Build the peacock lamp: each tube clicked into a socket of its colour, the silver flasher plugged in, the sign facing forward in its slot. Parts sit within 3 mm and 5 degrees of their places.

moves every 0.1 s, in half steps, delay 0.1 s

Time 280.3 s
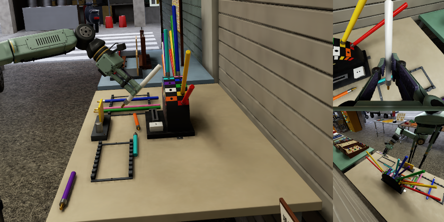C517 R471579574568570480473500404015e350547545

hold
R512492508501502496500
R529482521501504490500
R552470533508514477500
R569460539516524461500
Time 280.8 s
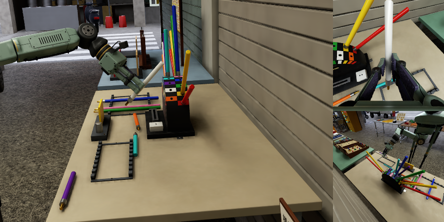C517 R475577576571567480471502404015e352546546

R581456548523530453500
R583458553528530451500
R577472564535530451500
R562492569535526455500
R542512566530520464500
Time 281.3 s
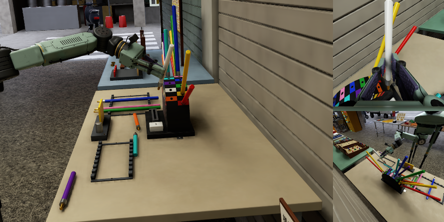C517 R495568590587541472455539420015e369552552

R524524557521514476500
R510526538511508487500
R503520522
R499510508
R499504504
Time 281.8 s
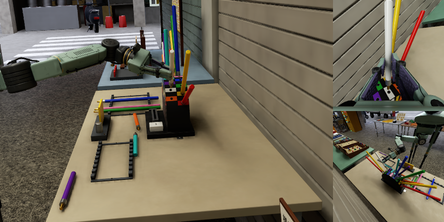C517 R500572601590531469456556430015e380562558

hold
hold
R499506502
R501510504e500498500
R500512506
R500508506
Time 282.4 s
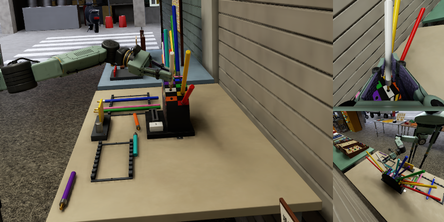C517 R500574602590532469456556430015e380562558

R499510508
R499512510
R499518515
R500524519
R500530530502496505500
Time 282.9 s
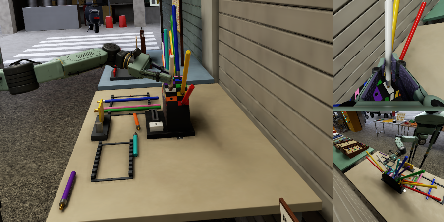C517 R500578604590532469456556430015e381564559

R499530533504492506500
R501514515503496503500
R501500498501498503500
R500498494500500500500
hold
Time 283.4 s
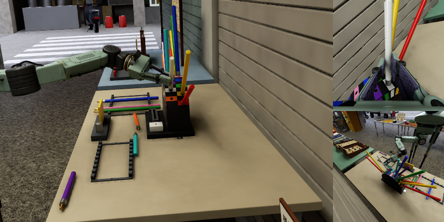C517 R499579606590532469456556430015e382565559

R501498498
hold
hold
R501496496
R502494494
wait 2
R501496496e496490499
R501498498500500500511
hold
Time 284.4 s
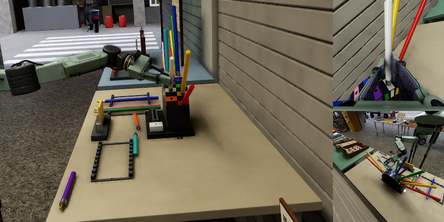C517 R499579606590532469456556430015e382565559

hold
hold
R497500503
R483496507
R466490513
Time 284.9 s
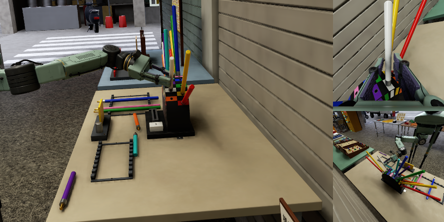C517 R499579606590532469456556430026e382564559

R448490532499498504500
R436496556498496512496
R432510582495492526500e513464522
R433522604490486539500
R436530615488482547500
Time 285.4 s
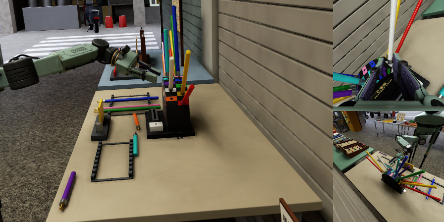C517 R484579619587542472453548426022e381560560

R437536616487480548500
R439538618489478549500
R444538616492476546500
R444540620493474544500
R446542616494476540500
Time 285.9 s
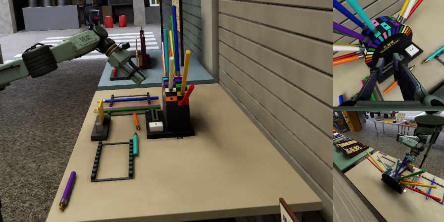C517 R469588650567572482455521413022e393553575

R446540615495476538500
R445542618495474538500
R448542615495472538500
R447544617497472537500
R448542615498472535500
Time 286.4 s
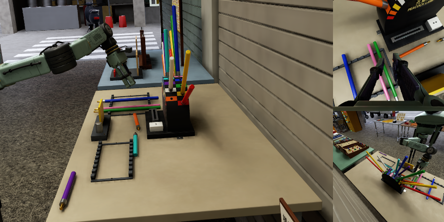C517 R455599680542590490472503404022e404555597

R446544615500472536500
R449546613502470537500
R449546612502470537500
R448548609503470533500
R450550605504474529500
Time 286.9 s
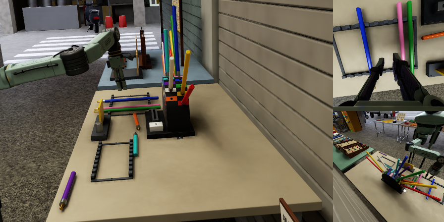C517 R441610710512599497498497400022e410563623

R462548582504484518500
R474542554503492510500
R489532526
R497524509
R502512501
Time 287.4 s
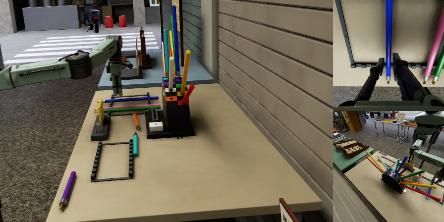C517 R434621725500600500509500400022e410570639

R500504500
hold
hold
R503514499
R503526497
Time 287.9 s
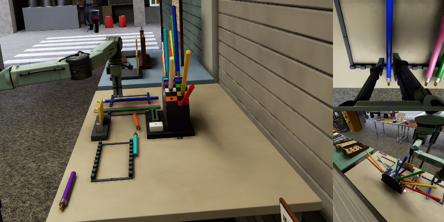C517 R434622726500600500509500400022e410571639

R501536496
R501534498
R500524500
R502514501500502500478
hold
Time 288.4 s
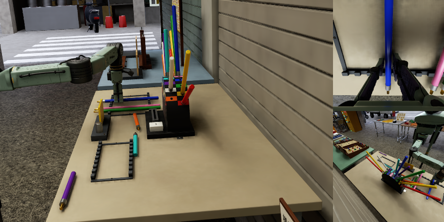C517 R434630725500600500509500400022e410575638

hold
hold
hold
hold
hold
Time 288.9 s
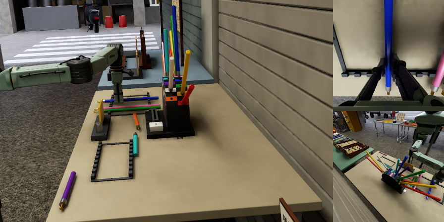C517 R434630725500600500508500400015e410575638

hold
R500496500
R500480500
R499460497501500498500
R500434481500504489500e501470479
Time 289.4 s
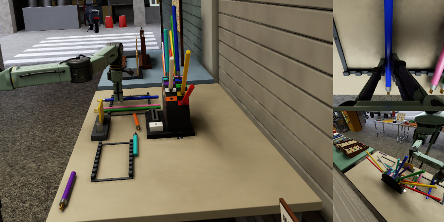C517 R434628725500600500508500400015e410574638

R504418459499510480500
R510408431499520468500
R515408410500528458500
R522412397500530451500
R527416395502530454500
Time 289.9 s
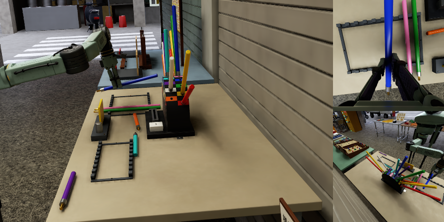C517 R437606709527596499492501400015e410561624

R534418393502528454500
R538420393503526456500e468452410
R545420393502524458500e465462413
R551422393501522460500
R555426394501520462500
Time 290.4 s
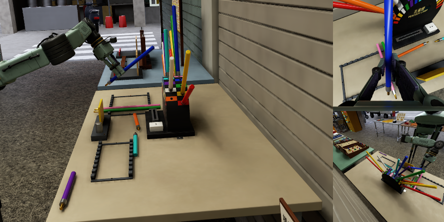C517 R446585681561579491471511405015e402547600

R560428396500518464500
R567430396499518466500
R574434399497516467500
R580438401495514466500e477512451
R584442407494514468500e487526459
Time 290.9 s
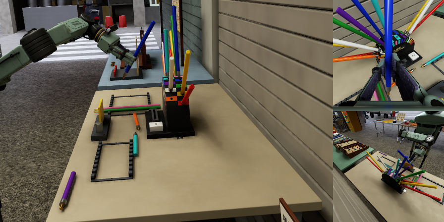C517 R463566654580556479462521410015e391541582

R589450411494514470500
R597452412490512469500
R604458418488512468500
R610466425488512468500
R615482433487510470500
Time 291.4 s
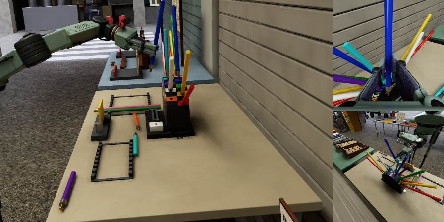C517 R488554631589531466458525413015e388544575

R611496446487506472500
R584512468490504481500e520510522
R552524487e514502520
R520524503
R506526508499498502500
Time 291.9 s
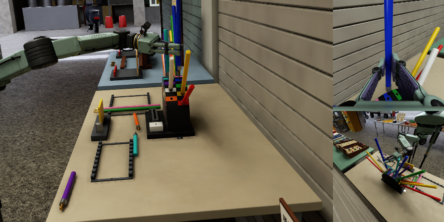C517 R509555621590513459457525413015e393547579

R502518507
hold
R499500502
hold
hold
R499506502
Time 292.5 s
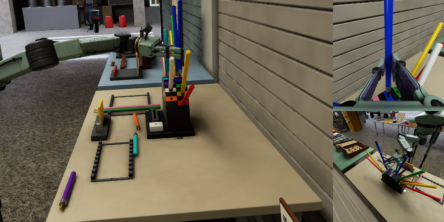C517 R510558622591514460458524413015e394549580

R501514504
R501518504
R501518504
R500522506
R499530508
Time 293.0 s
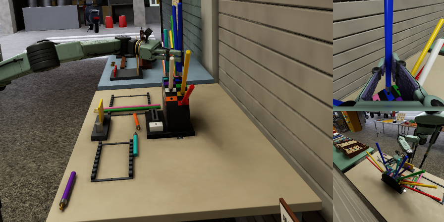C517 R510561623590514460457524413015e394551580

R500540513501498504500
R500540513502498507500
R500516506501500503500
R500498500500500500500
R499492497
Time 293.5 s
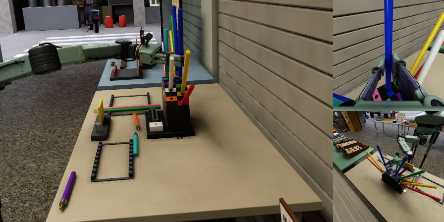C517 R510565624590514460458524413015e396553580

hold
hold
R500494500
R499496502501500498511
hold
R500502500500500500500
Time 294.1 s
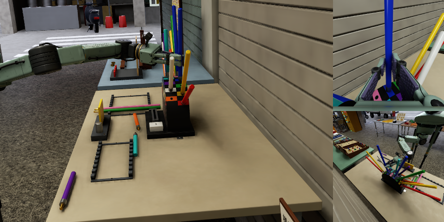C517 R510564624591513460458525413019e395553580

hold
R497504501
R483498507e496488499
R463496514
R434502523500500506500
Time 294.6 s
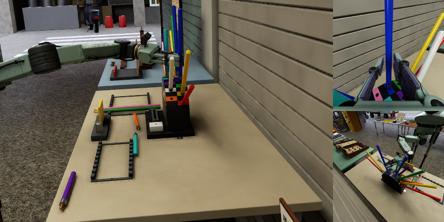C517 R507564625591514460458524413026e395552580

R414514533500500513496
R399530540500498530500
R395546545498496546500e490478499
R398558555497494556500e498478512
R404564566497490561500e510490525
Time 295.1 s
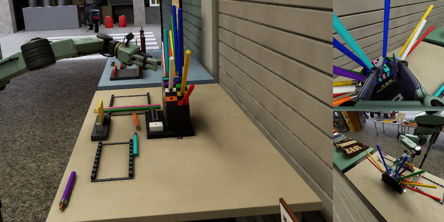C517 R484571635586534462455513411022e392548577

R412566575499488561500
R419566579501486558500
R422568589503482556500
R428568593504480554500
R431568597504476554500
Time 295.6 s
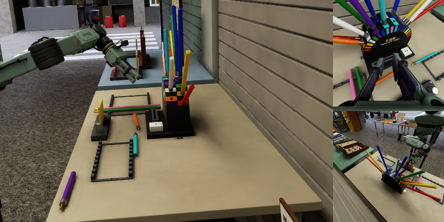C517 R462588655563573472466493406022e396549584

R437568594505476553500e531522556
R438570595508474554500e525518554
R438570595512470555500e526532552
R440574589516470557500e528558546
R446576580517472553500e527572544
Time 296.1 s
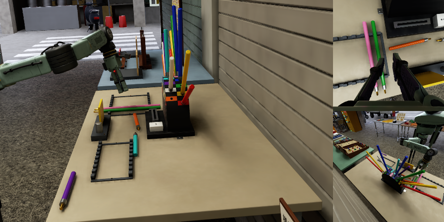C517 R446606679526596489495490401022e404556599

R456572563515480541500
R467560544511488527500
R482542521506496513500
R494528506
R500514500
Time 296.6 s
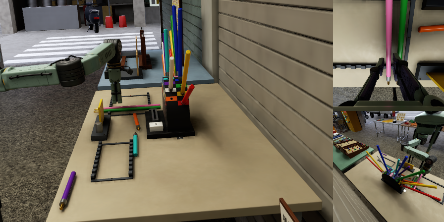C517 R437621692500600499509499400022e409570607

hold
R500500500502500501500
hold
R501502498
R503510499
